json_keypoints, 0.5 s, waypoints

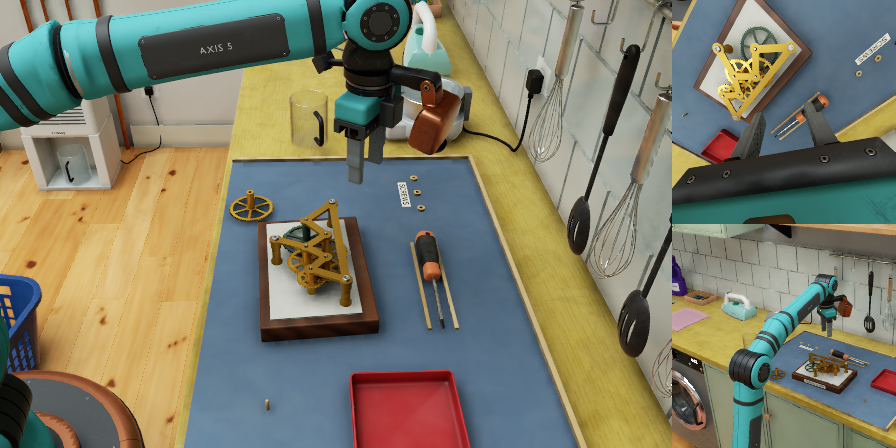R 729 72 201, -1 0 -100, 53 85 0, 52. Camera 654 -714 694, 3 79 -61, 100 -4 1
{"arm": {"points": [729.3, 71.9, 321.3, 709.6, 41.5, 201.4, 747.4, 102.5, 201.2]}}

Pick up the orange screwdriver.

{"arm": {"points": [821.9, 95.1, 262.2, 785.5, 93.8, 142.3, 857.2, 96.3, 142.0]}}
